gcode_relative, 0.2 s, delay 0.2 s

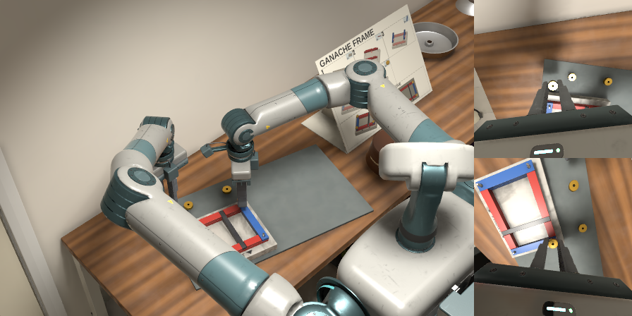R 601 -62 78, 0 0 -100, 76 -65 0, 24. L 725 92 81, 1 0 -100, 2 -100 0, 24. Base. Camera -298 698 1413, 54 -45 -71, -67 -75 -3

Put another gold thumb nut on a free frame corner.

T1 G91 G1 X0.0 Y0.0 Z0.0 A0.0 B0.0 C0.0 S0.2
T2 G91 G1 X-43.9 Y11.6 Z0.1 A0.2 B-0.3 C18.9 S0.0
